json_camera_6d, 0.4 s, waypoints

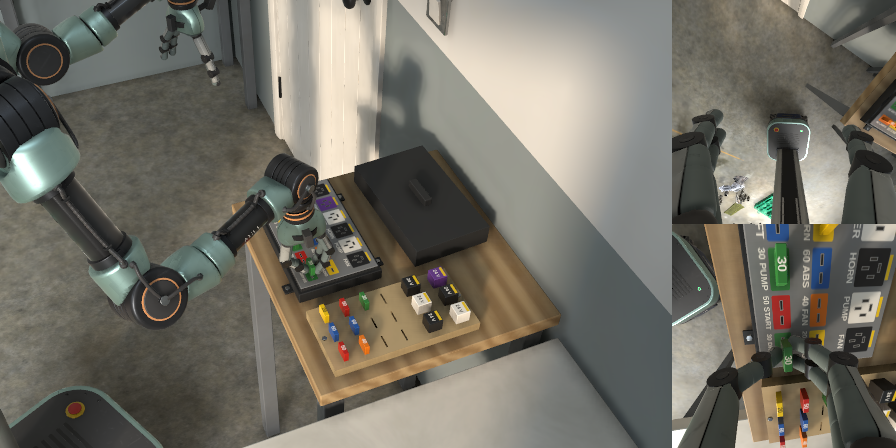R -51 79 1621, 10 66 74, 92 -35 19, 4, tips 0 -9 144, 12 13 148, -12 13 147. L -306 -336 1806, -1 70 71, 75 47 -46, 126, tips 0 75 145, 12 -74 147, -12 -74 147. Base. Camera 1243, 1 -70 -71
{"right": {"position": [-0.051, 0.079, 1.621], "rotation": [-0.388, -0.659, 0.645, 0.916, -0.354, 0.188], "gripper": 0.004, "thumb": [0.000, -0.009, 0.144], "index": [0.012, 0.013, 0.148], "middle": [-0.012, 0.013, 0.147]}, "left": {"position": [-0.306, -0.336, 1.806], "rotation": [0.662, -0.527, 0.533, 0.749, 0.475, -0.461], "gripper": 0.126, "thumb": [0.000, 0.075, 0.145], "index": [0.012, -0.074, 0.147], "middle": [-0.012, -0.074, 0.147]}, "base": [0.000, 0.000, 0.000]}

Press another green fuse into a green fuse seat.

{"right": {"position": [-0.051, 0.081, 1.623], "rotation": [-0.387, -0.658, 0.645, 0.916, -0.352, 0.190], "gripper": 0.000, "thumb": [0.000, -0.004, 0.142], "index": [0.012, 0.006, 0.146], "middle": [-0.012, 0.008, 0.146]}, "left": {"position": [-0.305, -0.336, 1.807], "rotation": [0.662, -0.528, 0.532, 0.749, 0.474, -0.462], "gripper": 0.126, "thumb": [0.000, 0.075, 0.145], "index": [0.012, -0.074, 0.147], "middle": [-0.012, -0.074, 0.147]}, "base": [0.000, 0.000, 0.000]}
